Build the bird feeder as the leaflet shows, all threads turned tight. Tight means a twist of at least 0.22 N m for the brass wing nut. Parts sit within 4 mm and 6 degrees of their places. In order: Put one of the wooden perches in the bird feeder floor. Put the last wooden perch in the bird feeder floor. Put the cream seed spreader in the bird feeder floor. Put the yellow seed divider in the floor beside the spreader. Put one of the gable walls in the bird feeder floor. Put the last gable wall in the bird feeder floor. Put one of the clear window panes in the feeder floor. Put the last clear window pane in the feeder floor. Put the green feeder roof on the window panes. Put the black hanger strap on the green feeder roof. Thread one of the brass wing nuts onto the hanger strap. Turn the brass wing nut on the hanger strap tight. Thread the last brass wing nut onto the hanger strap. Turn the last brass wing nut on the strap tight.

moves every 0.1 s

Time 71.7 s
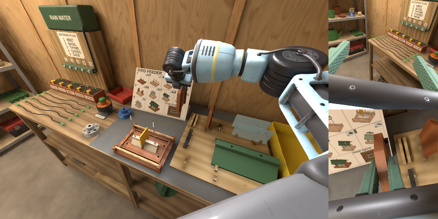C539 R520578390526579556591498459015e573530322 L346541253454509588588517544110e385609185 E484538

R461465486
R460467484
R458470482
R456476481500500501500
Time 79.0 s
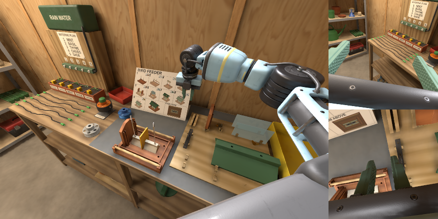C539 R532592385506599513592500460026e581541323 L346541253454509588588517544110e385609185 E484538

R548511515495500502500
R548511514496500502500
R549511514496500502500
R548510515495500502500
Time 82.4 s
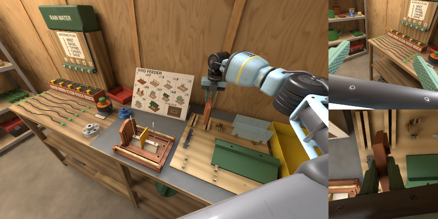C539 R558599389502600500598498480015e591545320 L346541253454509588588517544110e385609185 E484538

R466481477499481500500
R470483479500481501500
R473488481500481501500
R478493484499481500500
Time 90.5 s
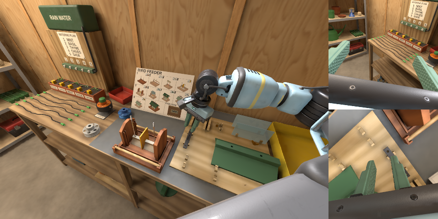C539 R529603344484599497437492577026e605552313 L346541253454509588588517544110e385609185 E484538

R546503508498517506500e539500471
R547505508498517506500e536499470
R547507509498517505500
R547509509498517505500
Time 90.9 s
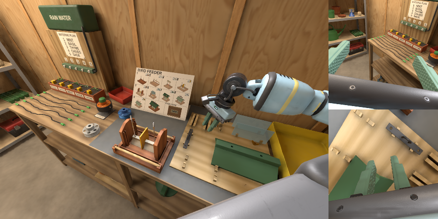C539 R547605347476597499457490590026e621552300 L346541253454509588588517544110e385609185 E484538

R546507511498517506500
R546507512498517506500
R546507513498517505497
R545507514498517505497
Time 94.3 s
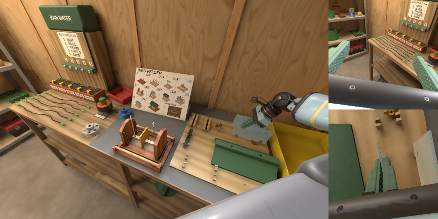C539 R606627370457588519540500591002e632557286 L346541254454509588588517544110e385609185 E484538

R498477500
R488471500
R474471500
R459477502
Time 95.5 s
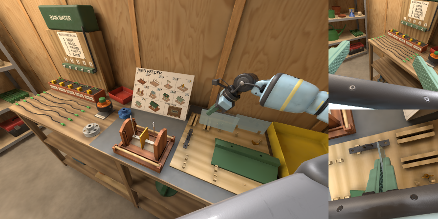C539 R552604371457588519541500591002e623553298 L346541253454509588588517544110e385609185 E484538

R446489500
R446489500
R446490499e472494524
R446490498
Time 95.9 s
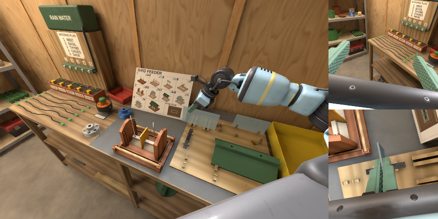C539 R528600370457588519541500591002e612552308 L346541253454510588588517544110e385609185 E484538

R446490498
R446490499500499501500
R446490499
R447490499500500500500
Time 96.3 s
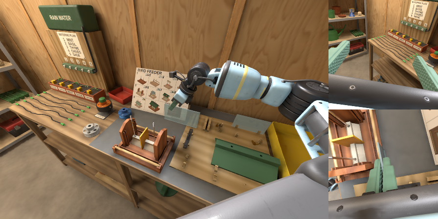C539 R504596369457588518540500592002e596550318 L346541253454509588588517544110e385609185 E484538

R446490499e456491517
R445491498
R446492497
R449495497
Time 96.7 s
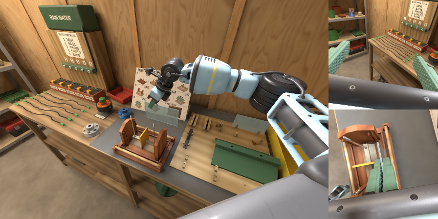C539 R481592368457588519540500592002e576547324 L346541253454509588588517544110e385609185 E484538

R454498496
R464500496
R475500498
R488500499
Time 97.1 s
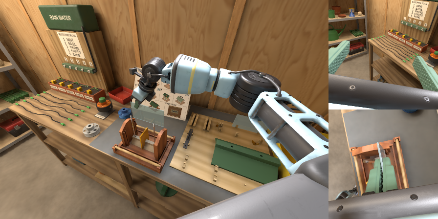C539 R466592367457588519540500592002e561546325 L346541253454509588588517544110e385609185 E484538

hold
hold
hold
R500501500
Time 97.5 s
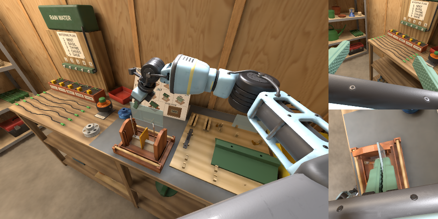C539 R466592367457588519540500592002e560546325 L346541253454509588588517544110e385609185 E484538

R499503500
R499504501
R500505501
R500505501
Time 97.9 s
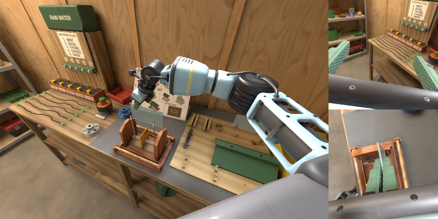C539 R466594367457588519540500592002e560547325 L346541253454509588588517544110e385609185 E484538

R500505501
R500505500
R500506500
R500506500
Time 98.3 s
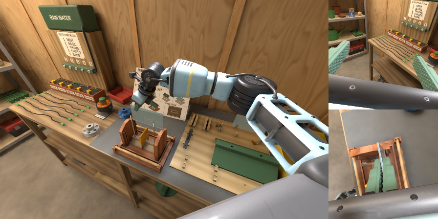C539 R466596367457588519540500592002e560549325 L346541253454509588588517544110e385609185 E484538

R500505500
R500505500
R500505500
R500505500
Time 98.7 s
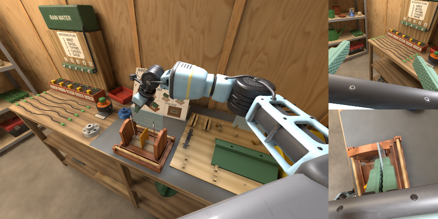C539 R466598367457588519540500592002e560550325 L346541253454509588588517544110e385609185 E484538

R500505500
R500505500
R500505500
R500505500
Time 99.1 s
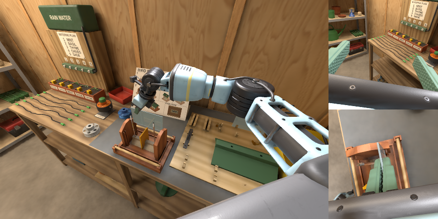C539 R466601367457588519540500592002e560551325 L346541253454509588588517544110e385609185 E484538

hold
hold
hold
R500510500
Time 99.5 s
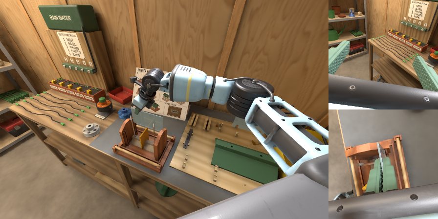C539 R466601367457588519540500592002e560551325 L346541253454509588588517544110e385609185 E484538

R500520500
R500528500
R500529500
R501530500
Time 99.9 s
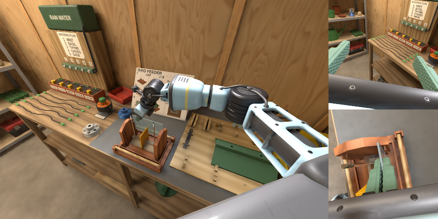C539 R466614367457588519540500592002e560557325 L346541253454509588588517544110e385609185 E484538

R501528500e497510499
R500522500
R500514500
R500507500
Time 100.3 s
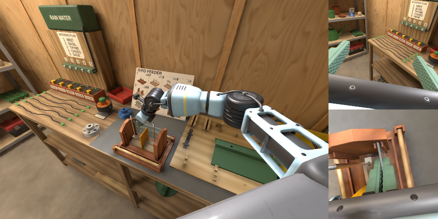C539 R466622367457588519540500592002e559561325 L346541253454509588588517544110e385609185 E484538

hold
R500501499
hold
R500501500499500500518
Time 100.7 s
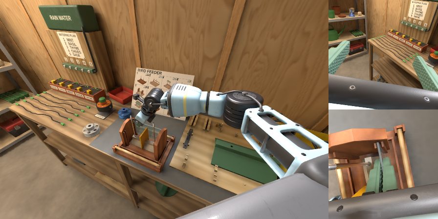C539 R466622367457588519540500592003e559561325 L346541253454509588588517544110e385609185 E484538

hold
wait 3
R500500500
hold
hold
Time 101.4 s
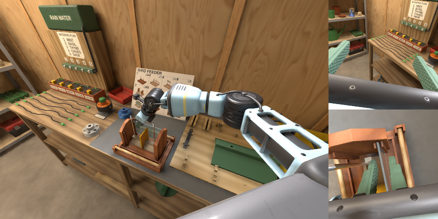C539 R466622367457588518540501592020e558561325 L346541253454509588588517544110e385609185 E484538

R503490498
R508479497
R520471500
R532472501
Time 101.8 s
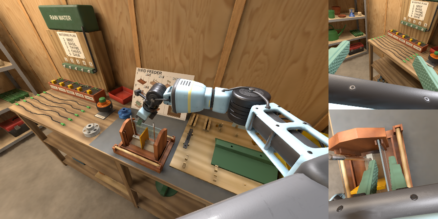C539 R470615367457588518540500592020e564557325 L346541253454509588588517544110e386609185 E484538

R542476504
R548484506500500500500
R552493507
R553498506
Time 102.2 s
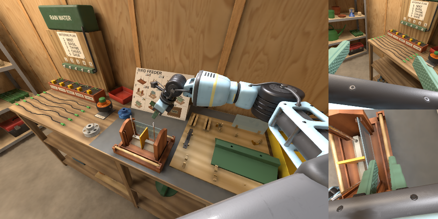C539 R487607369457588519540500592020e582554323 L346541253454509588588517544110e385609185 E484538

R554502506
R553504506
R553505505e536499483
R553504505500500499500e535498482
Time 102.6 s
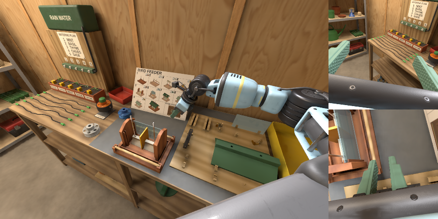C539 R514609372457588519540500592020e599555316 L346541253454509588588517544110e385609185 E484538

R553503506e532500481
R554506505e530502480
R553503506e528500479
R553505505e525501480
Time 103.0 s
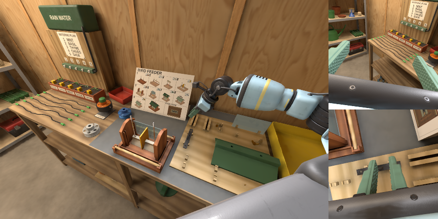C539 R537610374457588519540500592020e613555307 L346541253454509588588517544110e385609185 E484538

R553504505e522501481
R554504506e519500482
R554504506
R553503506
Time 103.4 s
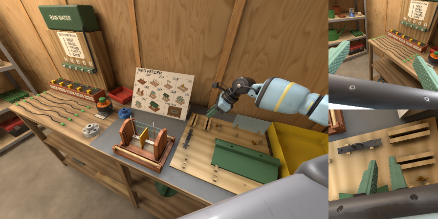C539 R560612376457588519540500592020e622555299 L346541253454509588588517544110e385609185 E484538

R553503507
R553503507
R553503507
R553503507
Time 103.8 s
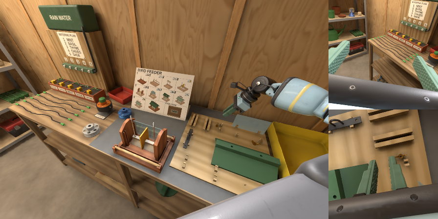C539 R584613379457588518540500592020e626555295 L346541253454509588588517544110e385609185 E484538

R552502508
R552502508
R549502508
R545501507
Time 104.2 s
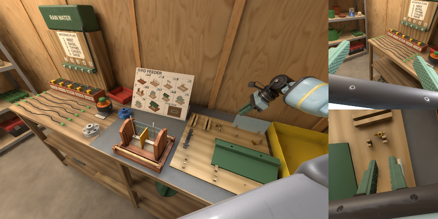C539 R606614383457588518540500592020e624557297 L346541253454509588588517544110e385609185 E484538

R535501505
R524501504
R512501503
R504500501
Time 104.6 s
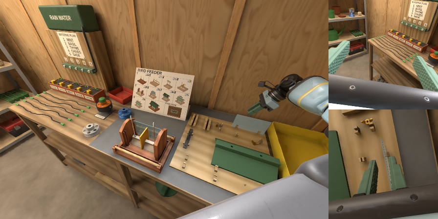C539 R618614385457588519540500592020e620558301 L346541253454509588588517544110e385609185 E484538

hold
hold
R498508502
R495517503
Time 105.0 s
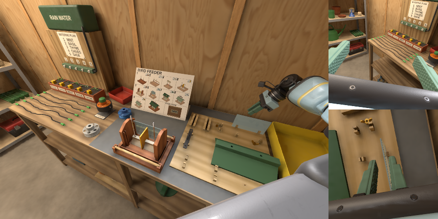C539 R617615385457588519540500592020e619558301 L346541253454509588588517544110e385609185 E484538

R493522504
R493522504
R494520503
R496515502
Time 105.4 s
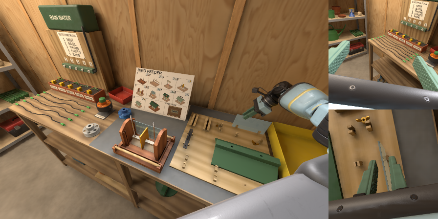C539 R615624386457588519540500592020e616562304 L346541253454509588588517544110e385609185 E484538

R497508501
hold
hold
R500500500500500500480
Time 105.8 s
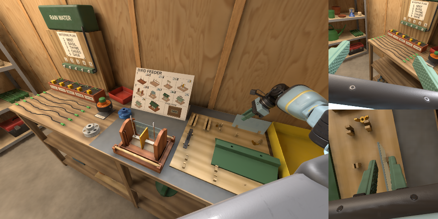C539 R614626387457588519540500592020e616563304 L346541253454509588588517544110e385609185 E484538

hold
hold
hold
hold
hold
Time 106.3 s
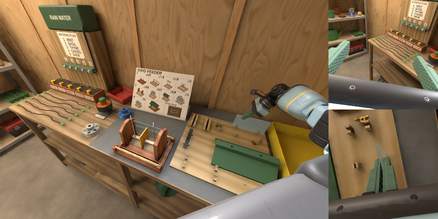C539 R614627387457588519540500592002e616563304 L346541253454509588588517544110e385609185 E484538

R500489500
R498478500
R490470496e516481487
R479469490
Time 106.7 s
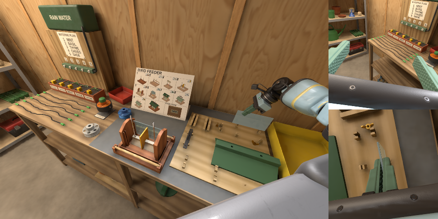C539 R611617386457589519540500592002e619559301 L346541253454509588588517544110e385609184 E484538

R466474485
R456481481
R452484480
R452484480
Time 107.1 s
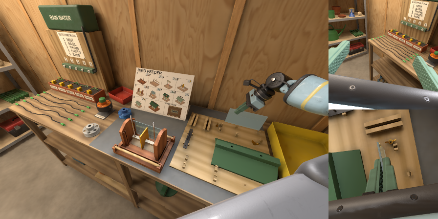C539 R592608378458589519540500591002e628554292 L346541253454509588588517544110e385609185 E484538

R452484480
R451485480
R452485480
R452484480
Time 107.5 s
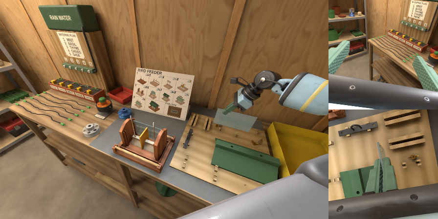C539 R571602369458589519540500591002e630552290 L346541253454509588588517544110e385609185 E484538

R452484480
R452485480
R452486479e492494511
R452486479e490493513
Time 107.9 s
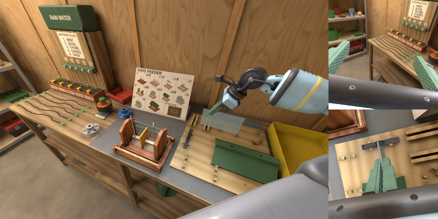C539 R550595360457589519540500592002e627551293 L346541253454509588588517544110e385609185 E484538

R453486479e487494516
R452486479
R452487478
R452487478
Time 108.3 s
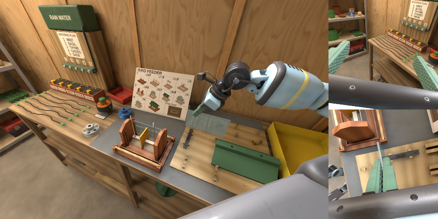C539 R530589350458589519540500592002e621548300 L346541253454509588588517544110e385609184 E484538

R452488478
R452489478
R452489478e469489523
R452489479
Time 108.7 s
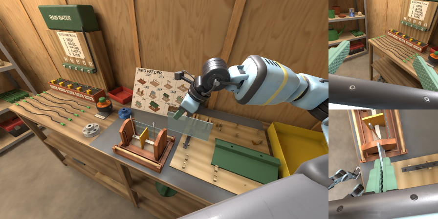C539 R509584340457589519540500592002e608545311 L346541253454509588588517544110e385609185 E484538

R450491483
R448496489
R448501498
R448505506
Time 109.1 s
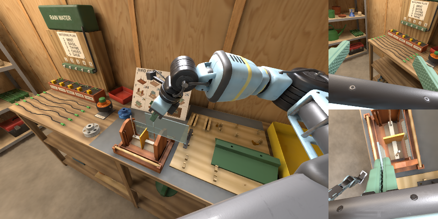C539 R486584337458589519540500592002e589543320 L346541253454509588588517544110e385609185 E484538

R450510514e452501513
R453513519e454503509
R457514521e457506506
R461514521e460508504
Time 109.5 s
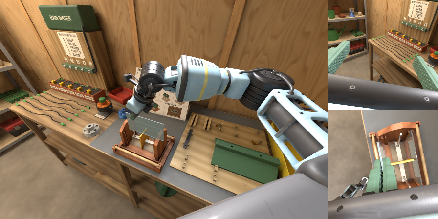C539 R466589345458589519540500592002e568544325 L346541253454509588588517544110e385609185 E484538

R470511517e469506502
R480507512
R491503507
hold
